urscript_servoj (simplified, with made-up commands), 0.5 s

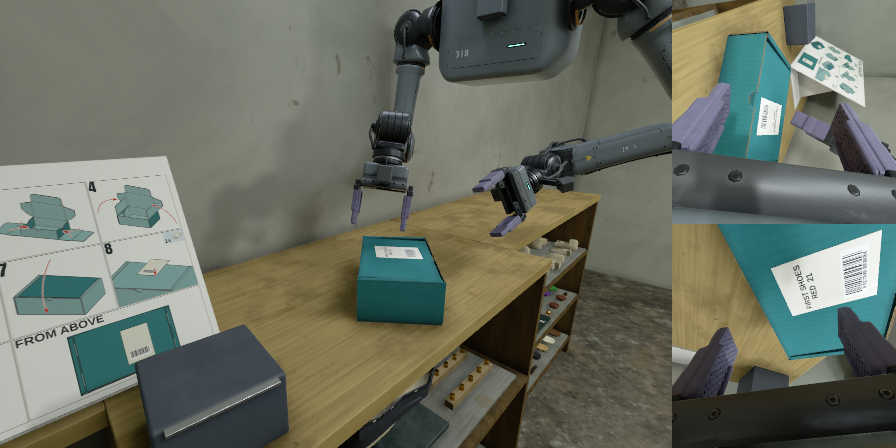R joints 5 4 -27 102 -9 -84 7, 477 -58 151, 35 9 -93, -49 86 -10, 94. L joints -15 39 -66 119 57 -13 -96, 332 122 178, 93 -19 -33, 25 -35 90, 94. Torso joints 719. Base. Camera 1052 350 349, -71 -65 -28, -68 74 -1
right: servoj([0.0854, 0.0711, -0.4799, 1.7827, -0.1592, -1.4687, 0.1189])
right: rq_move(0)
left: servoj([-0.2685, 0.6752, -1.1467, 2.0748, 0.9869, -0.2267, -1.6691])
left: rq_move(0)
set_torso([0.719])
set_base([0.000, 0.000, 0.0000])

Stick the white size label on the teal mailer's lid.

right: servoj([0.0865, -0.0163, -0.2389, 1.8209, -0.2506, -1.5445, -0.0435])
set_base([0.000, 0.000, -0.0002])
